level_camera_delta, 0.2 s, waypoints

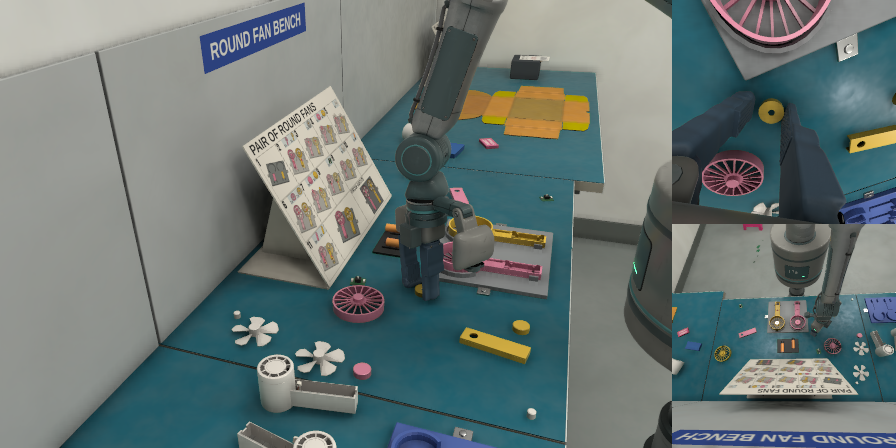R 145 581 852, 6 99 -10, 52 -12 -85, 37. Base. Camera 594, -1 46 89, 100 3 0

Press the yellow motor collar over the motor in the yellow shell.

R500501499500500500496 B500500500
